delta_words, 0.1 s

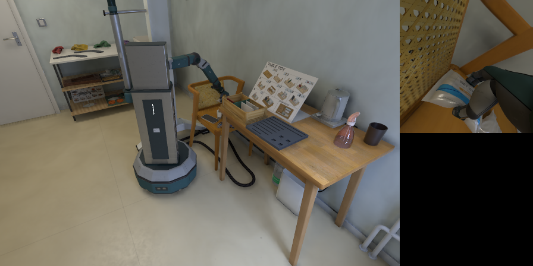R 225 949 1979, -3 100 5, 87 0 50, 51, tips 15 12 124, 24 78 125, 7 78 125. Base. Camera 1475, -1 56 83, 100 2 0

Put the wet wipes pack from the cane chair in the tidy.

R right 0 close 13t501504500i500499500m500498500 B500500500
